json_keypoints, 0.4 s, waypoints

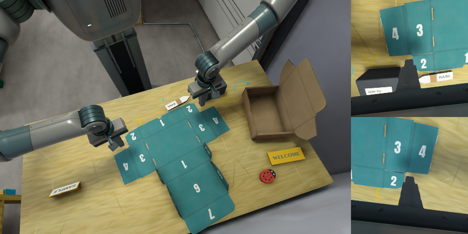R 441 -173 71, 1 1 -100, 1 -100 -1, 0. L 438 229 73, 1 -1 -100, 2 -100 1, 0. Base. Camera 769 -34 836, -39 15 -91, 45 89 -5
{"right": {"points": [440.6, -174.1, 190.6, 441.3, -162.8, 70.7, 441.5, -182.8, 70.5]}, "left": {"points": [436.8, 230.1, 192.8, 438.0, 219.1, 72.9, 437.7, 239.1, 72.8]}, "base": [0.0, 0.0, 0.000]}

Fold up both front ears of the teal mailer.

{"right": {"points": [424.2, -174.2, 131.3, 424.1, -163.5, 11.3, 424.2, -183.8, 11.3]}, "left": {"points": [419.2, 231.7, 132.7, 419.4, 221.3, 12.7, 419.1, 241.3, 12.7]}, "base": [0.2, -0.1, 0.000]}
